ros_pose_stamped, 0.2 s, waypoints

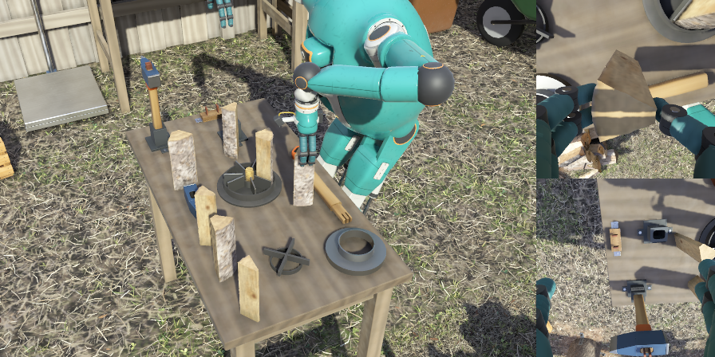R 386 -209 1113, 0 1 -100, 0 100 1, 126, tips 0 -75 146, 12 74 147, -12 74 147. L 345 316 919, 0 0 -100, -32 -95 0, 42, tips 0 29 145, 12 -31 147, -12 -30 147. Base. Camera 944 1445 1879, -31 -71 -63, -91 40 -1
right_pose: {position: {x: 0.3858, y: -0.2091, z: 1.1125}, orientation: {x: 0.000, y: 1.000, z: 0.003, w: 0.002}}
right_gripper: {position: 0.1261}
right_thumb: {thumb_x: 0.0000, thumb_y: -0.0749, thumb_z: 0.1456}
right_index: {index_x: 0.0115, index_y: 0.0736, index_z: 0.1467}
right_middle: {middle_x: -0.0115, middle_y: 0.0736, middle_z: 0.1467}
left_pose: {position: {x: 0.3454, y: 0.3163, z: 0.9193}, orientation: {x: 0.987, y: -0.160, z: -0.002, w: 0.001}}
left_gripper: {position: 0.0422}
left_thumb: {thumb_x: 0.0000, thumb_y: 0.0292, thumb_z: 0.1448}
left_index: {index_x: 0.0115, index_y: -0.0307, index_z: 0.1465}
left_middle: {middle_x: -0.0115, middle_y: -0.0295, middle_z: 0.1466}
base: {forward: 0.0000, left: 0.0000, turn_left: 0.000}

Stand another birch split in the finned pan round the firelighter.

right_pose: {position: {x: 0.3849, y: -0.2090, z: 1.1131}, orientation: {x: 0.000, y: 1.000, z: 0.000, w: 0.001}}
left_pose: {position: {x: 0.3455, y: 0.3162, z: 0.9406}, orientation: {x: 0.988, y: -0.158, z: -0.001, w: -0.002}}
left_gripper: {position: 0.0273}
left_thumb: {thumb_x: 0.0000, thumb_y: -0.0063, thumb_z: 0.1290}
left_index: {index_x: 0.0115, index_y: -0.0007, index_z: 0.1365}
left_middle: {middle_x: -0.0115, middle_y: -0.0005, middle_z: 0.1366}
